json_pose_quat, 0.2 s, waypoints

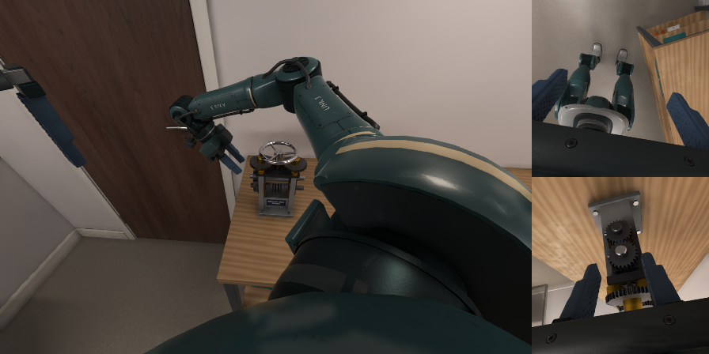R 437 -421 185, -50 -32 -81, 52 -85 1, 46. L 351 -31 445, 0 0 -100, 0 -100 0, 110. Base. Head -54 41. Camera 79 -68 569, 44 -61 -66, -81 -58 0
{"right": {"position": [0.437, -0.421, 0.185], "rotation": [0.088, 0.915, 0.257, -0.299], "gripper": 0.046}, "left": {"position": [0.351, -0.031, 0.445], "rotation": [0.001, 1.000, 0.000, 0.000], "gripper": 0.110}, "base": [0.000, 0.000, 0.000], "head": [-0.947, 0.722]}

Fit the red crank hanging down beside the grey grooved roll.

{"right": {"position": [0.440, -0.420, 0.198], "rotation": [0.045, 0.950, 0.267, -0.157]}, "left": {"position": [0.351, -0.032, 0.444], "rotation": [0.000, 1.000, 0.000, 0.000]}}
